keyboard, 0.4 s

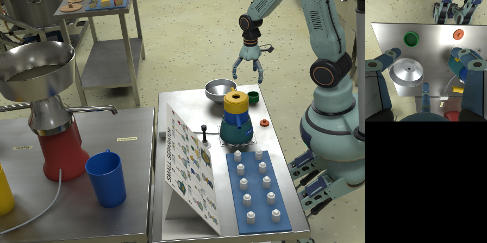R 224 885 1568, -1 100 -1, -46 -1 -89, 113, tips 0 -65 147, 56 32 147, -56 32 147. Base. Camera 1063, -5 58 81, 100 9 0

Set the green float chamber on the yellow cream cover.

> d21 f65 w49 q8
